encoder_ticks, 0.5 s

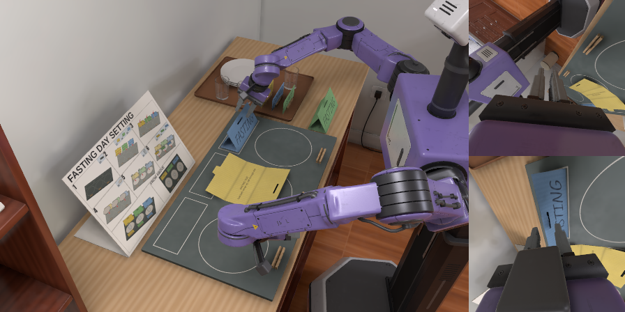R joints 97 62 81 106 46 91 -54, 565 -306 128, 34 -11 -93, -89 27 -36, 32. L joints 145 32 8 95 33 -111 -61, 398 260 206, -60 -46 -66, 80 -29 -52, 14. Torso joints 715. Base. Camera 464 930 1094, 8 -72 -69, -99 -11 0
3148,2759,2968,3252,2574,3080,1436,32,3696,2414,2138,3133,2422,780,1353,14,715,0,0,2048

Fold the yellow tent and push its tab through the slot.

3148,2759,2968,3252,2575,3079,1436,32,3610,2215,2306,3236,1896,931,1811,14,716,0,0,2048
